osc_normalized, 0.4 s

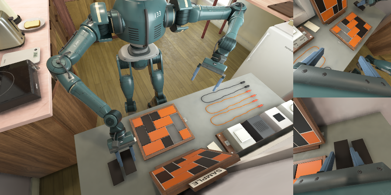R 665 -218 64, 70 10 -71, 14 -99 0, 49. L 421 238 190, 40 -50 -77, -78 -62 0, 110. Base. Camera 807 -175 739, -55 15 -82, 25 97 1

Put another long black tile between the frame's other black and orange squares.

[-0.181, 0.570, 0.003, 0.000, 0.000, 0.000, 0.26, 0.000, 0.000, 0.000, 0.000, 0.000, 0.000, -1.00, 0.000, 0.000, 0.000]
